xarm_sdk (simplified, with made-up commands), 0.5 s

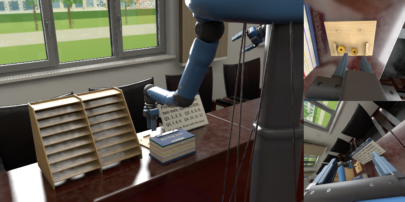R 590 -86 1290, 49 70 -51, 25 -68 -69, 94. L 512 436 841, -1 0 -100, 90 44 -1, 36. Base. Camera -1108 517 1509, 95 -5 -30, -6 -100 -3
right.set_servo_cartesian([590.2, -86.5, 1290.5, -126.6, -30.6, -14.1])
right.set_gripper_position(850)
left.set_servo_cartesian([512.2, 435.6, 841.0, -179.3, -0.2, 116.2])
left.set_gripper_position(325)
base.move(0.0, 0.0, 0.0)

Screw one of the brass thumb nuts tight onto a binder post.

right.set_servo_cartesian([589.4, -86.9, 1290.8, -126.6, -30.6, -14.1])
left.set_servo_cartesian([511.7, 435.9, 830.4, -179.7, 0.1, 116.3])
base.move(0.1, -0.1, 0.0)
